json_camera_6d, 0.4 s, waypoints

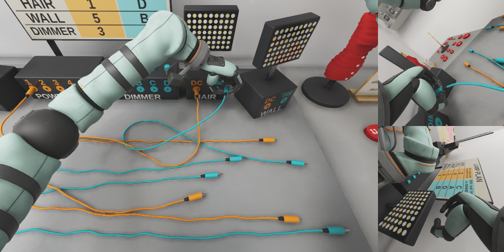R 54 -295 392, 15 6 99, -96 -21 16, 8, tips 15 24 91, 15 54 92, 5 37 62. L 98 -83 469, 26 59 77, -97 16 20, 0, tips 11 -30 89, 16 -47 91, 6 -38 53. Base. Head 0 34. Camera 1202, 0 -61 -79
{"right": {"position": [0.054, -0.295, 0.392], "rotation": [-0.215, 0.976, -0.029, -0.965, -0.208, 0.161], "gripper": 0.008, "thumb": [0.015, 0.024, 0.091], "index": [0.015, 0.054, 0.092], "middle": [0.005, 0.037, 0.062]}, "left": {"position": [0.098, -0.083, 0.469], "rotation": [0.001, 0.792, -0.610, -0.966, 0.158, 0.204], "gripper": 0.000, "thumb": [0.011, -0.030, 0.089], "index": [0.016, -0.047, 0.091], "middle": [0.006, -0.038, 0.053]}, "base": [0.000, 0.000, 0.000], "head": [-0.002, 0.592]}

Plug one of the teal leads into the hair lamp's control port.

{"right": {"position": [0.052, -0.294, 0.392], "rotation": [-0.214, 0.976, -0.029, -0.965, -0.207, 0.163], "gripper": 0.009, "thumb": [0.015, 0.024, 0.091], "index": [0.014, 0.054, 0.091], "middle": [0.005, 0.037, 0.062]}, "left": {"position": [0.096, -0.083, 0.470], "rotation": [0.001, 0.792, -0.610, -0.966, 0.158, 0.204], "gripper": 0.000, "thumb": [0.017, -0.050, 0.076], "index": [0.020, -0.027, 0.077], "middle": [0.006, -0.038, 0.053]}, "base": [0.000, 0.000, 0.000], "head": [-0.005, 0.589]}
